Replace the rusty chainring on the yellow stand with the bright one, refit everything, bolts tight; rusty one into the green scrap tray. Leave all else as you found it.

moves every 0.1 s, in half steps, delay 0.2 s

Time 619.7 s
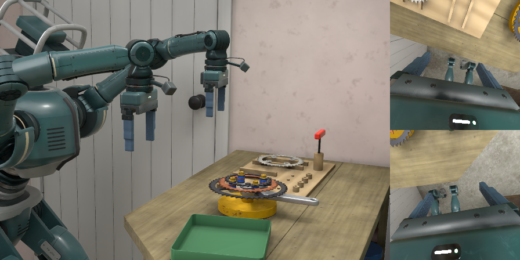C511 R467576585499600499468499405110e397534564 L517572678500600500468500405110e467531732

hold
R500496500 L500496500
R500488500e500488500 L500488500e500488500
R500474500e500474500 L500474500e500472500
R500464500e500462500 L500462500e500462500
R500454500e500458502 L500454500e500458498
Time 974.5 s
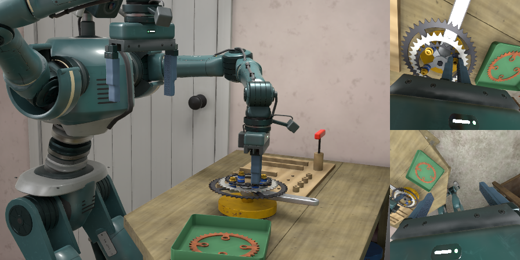C511 R476535505499600500425500434110e406502516 L540600591500600500465500406012e532534665

L500500500500602500500e500502500
L500500500500604498500
L500500500500604498500
L500500500500602500500e500500502
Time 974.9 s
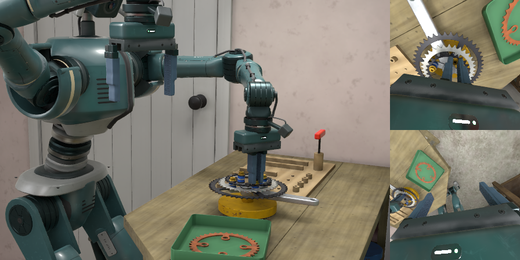C511 R476535505499600500425500434110e405502516 L540600591500600500405500467012e532535665

L502500500500602500500
L502500500500602498500
L502500500500602498500
L502500500500602498500e500498502
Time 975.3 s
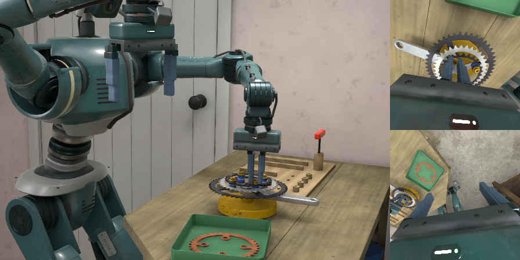C511 R476535505499600500425500434110e405502516 L540600591500600500410500543012e532536665

L502500500500602498500
L502500500500602498500
L502500500500602500500e500498502
L502500500500604500500
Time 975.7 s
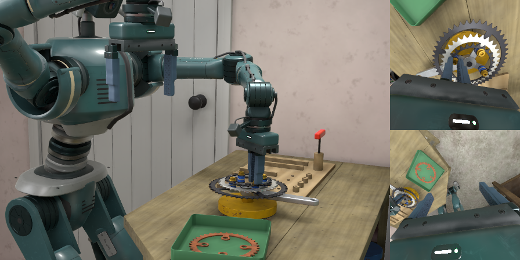C511 R476535505499600500425500434110e406502516 L540600591500600500466500594012e532537665

L502500500498604500500
L502500500498602500500
L502500500500602498500e500502500
L502500500500600498500
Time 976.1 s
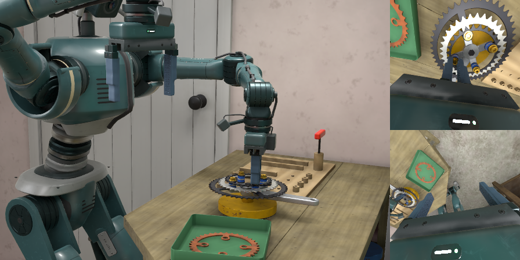C511 R476535505499600500425500434110e405502516 L540600591500600500542500591012e532538665

L502500498498598500500e500496500
L502500498500582500500
L502500498500558500500
L502500498500534500510
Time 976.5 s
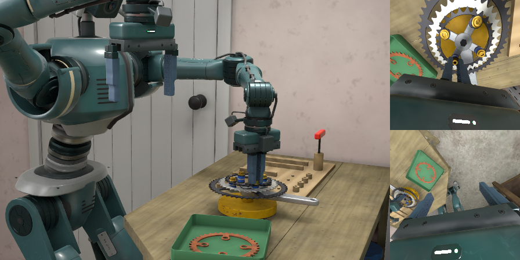C511 R476535505499600500425500434110e406502516 L540600591500600500591500542012e532538665

L502500498498514500508
hold
hold
hold
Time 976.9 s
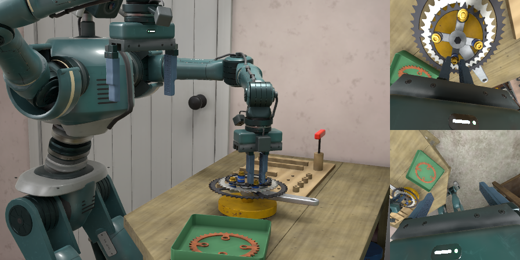C511 R476535505499600500425500434110e406502516 L540600591500600500596500527020e532538665

L498500500
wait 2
L500490500
L500474502
L501452504500498500500
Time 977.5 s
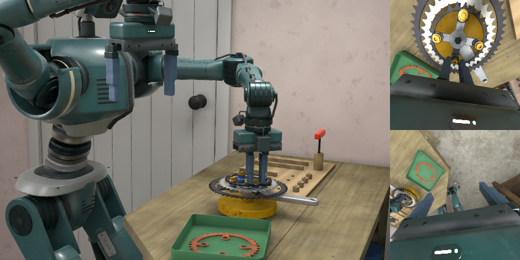C511 R476535505499600500425500434110e406502516 L540600591500600500596500527020e532538665

L505436509500494500500
L515434522502484500500
L527444542502470500531e505462537
L540466566500454500500
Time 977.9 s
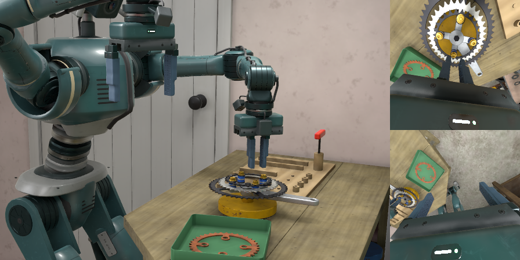C511 R476535505499600500425500434110e406502516 L541587593500600500594500533020e533532668

L551486584500442500500
L558496592500436500500
L560498595500434500500
L560500597500432500500e500498579
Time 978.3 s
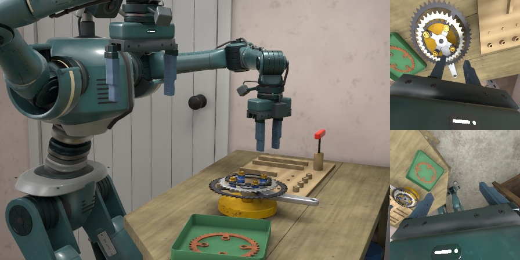C511 R476535505499600500425500434110e406502516 L550582608500600500577500564046e535529679

L560502597502432500500e494496574
L560500597502432500500e491498569
L560500597500432500500e489502565
L562498597500432500500e488504559
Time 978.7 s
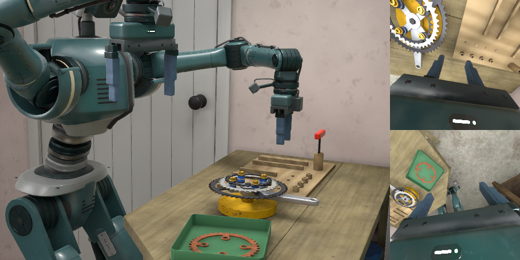C511 R476535505499600500425500434110e406503516 L565583632500600500529500596051e534529700

L562500597500432500500e487506553
L560500597502432500500e486500545
L560500597502432500500
L560498595500434500500
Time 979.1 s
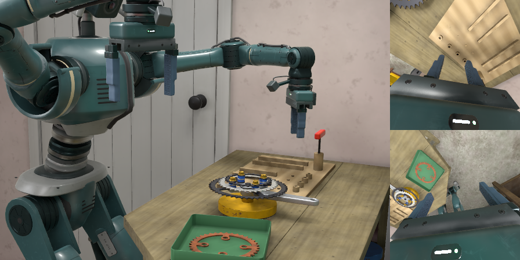C511 R476535505499600500425500434110e406502516 L578582654500600500477500597051e531529712

L560502597500434498500
L560500597500434498500
L558500592500436500500
L550500577502444500500e501494494
